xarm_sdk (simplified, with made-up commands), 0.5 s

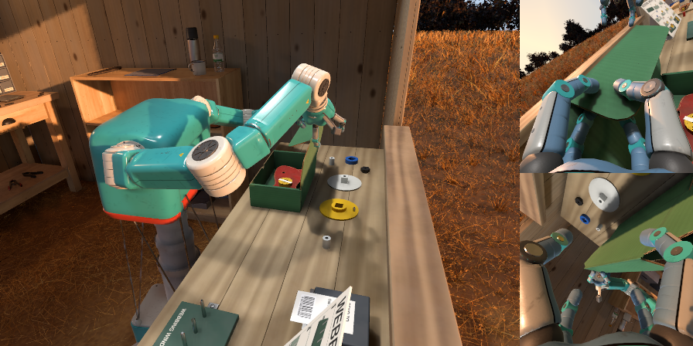R 549 -55 1092, 14 68 -72, -97 23 2, 94, tips 0 -54 123, 53 0 123, 0 54 123, -53 0 123. L 517 196 1027, 39 -92 0, -87 -37 32, 26, tips 0 20 123, 20 0 123, 0 -20 123, -19 0 123. Base. Camera 540 -960 1401, -17 88 -45, 98 17 -5
right.set_servo_cartesian([549.4, -55.4, 1091.9, 178.4, 43.6, -104.2])
right.set_gripper_position(632)
right.move_thumb(0.0, -53.6, 123.1)
right.move_index(53.4, 0.0, 122.9)
right.move_middle(0.0, 53.5, 123.2)
right.move_ring(-53.3, 0.0, 123.1)
left.set_servo_cartesian([516.5, 195.7, 1026.6, 89.2, -71.1, 23.7])
left.set_gripper_position(176)
left.move_thumb(0.0, 19.9, 123.0)
left.move_index(19.6, 0.0, 123.2)
left.move_middle(0.0, -19.7, 123.1)
left.move_ring(-19.5, 0.0, 123.2)
base.move(0.0, 0.0, 0.0)

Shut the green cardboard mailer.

right.set_servo_cartesian([557.1, -52.5, 1090.3, 179.1, 44.6, -103.2])
right.set_gripper_position(636)
right.move_thumb(0.0, -53.0, 123.0)
right.move_index(53.4, 0.0, 122.8)
right.move_middle(0.0, 53.3, 123.1)
right.move_ring(-52.8, 0.0, 123.1)
left.set_servo_cartesian([517.7, 195.7, 1024.2, 89.7, -70.7, 23.1])
left.set_gripper_position(154)
left.move_thumb(0.0, 16.7, 121.8)
left.move_index(19.3, 0.0, 123.3)
left.move_middle(0.0, -19.9, 123.2)
left.move_ring(-19.8, 0.0, 123.3)
base.move(0.2, 0.0, 0.0)
